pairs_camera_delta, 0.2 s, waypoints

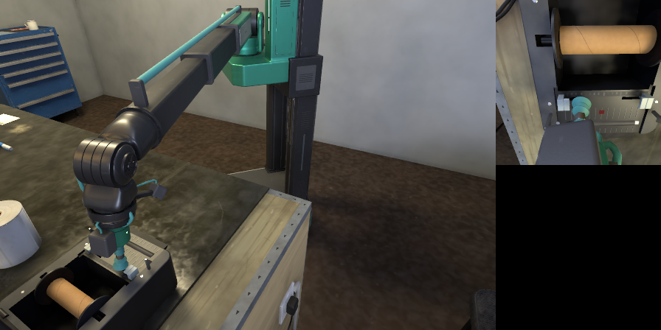R -216 172 505, -6 91 41, -96 -17 24, 40. Camera 504, -3 -84 -54

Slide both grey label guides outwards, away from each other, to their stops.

position x=-4 y=-23 z=-7
